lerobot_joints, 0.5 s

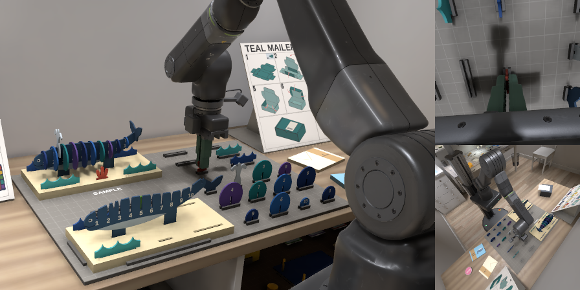R joints 13 58 70 0 51 86, 620 -197 37, 0 0 -100, -99 16 0, 4. Torso joints 476. Base. Camera -161 562 487, 65 -67 -35, -69 -72 9
{"j1.pos": 13.1, "j2.pos": 58.2, "j3.pos": 70.5, "j4.pos": 0.0, "j5.pos": 51.4, "j6.pos": 86.1, "grip.pos": 4, "t1.pos": 476.3, "forward.pos": 0.0, "left.pos": 0.0, "turn_left.pos": 0.0}

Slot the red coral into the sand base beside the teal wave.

{"j1.pos": 12.8, "j2.pos": 55.4, "j3.pos": 71.2, "j4.pos": 0.0, "j5.pos": 53.5, "j6.pos": 86.4, "grip.pos": 0, "t1.pos": 476.3, "forward.pos": -0.1, "left.pos": 0.1, "turn_left.pos": 0.0}
